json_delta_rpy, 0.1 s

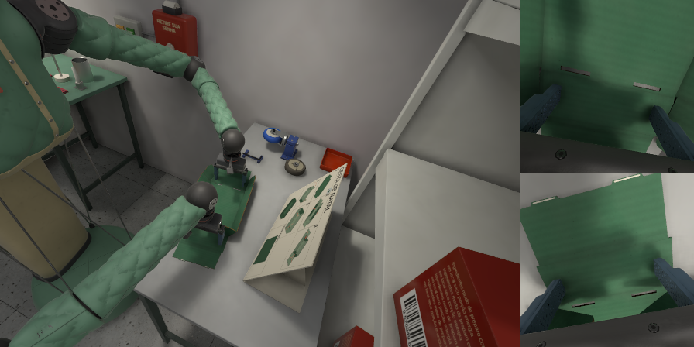R 662 -2 17, 1 0 -100, -100 -1 -1, 108. L 660 288 15, 0 0 -100, -100 -1 0, 108. Base. Camera 853 -425 774, -7 72 -69, 96 23 14

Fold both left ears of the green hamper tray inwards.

{"right": {"position": {"x": 0.1, "y": 0.5, "z": -1.7}}, "left": {"position": {"x": -0.5, "y": 0.5, "z": 0.2}}}
